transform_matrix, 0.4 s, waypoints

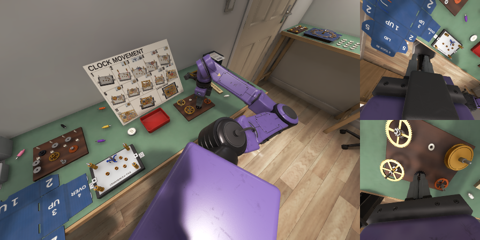R 235 -513 52, 0 0 -100, 12 -99 0, 5. L 406 156 316, 0 1 -100, 0 -100 -1, 18. Base. Head -59 54. Camera 88 -63 529, 30 -50 -81, -86 -52 0
right matrix: 0.992 0.123 0.001 0.235 0.123 -0.992 0.004 -0.513 0.001 -0.004 -1.000 0.052; gripper: 0.005
left matrix: 1.000 -0.002 -0.001 0.406 -0.002 -1.000 0.005 0.156 -0.001 -0.005 -1.000 0.316; gripper: 0.018
base: 0.000 0.000 0.000
head: -1.028 0.941

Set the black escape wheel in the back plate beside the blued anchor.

right matrix: 0.992 0.123 0.001 0.236 0.123 -0.992 0.004 -0.512 0.002 -0.004 -1.000 0.079; gripper: 0.000
left matrix: 1.000 -0.001 -0.001 0.406 -0.001 -1.000 0.005 0.156 -0.001 -0.005 -1.000 0.316
base: 0.000 0.000 0.001
head: -1.027 0.941
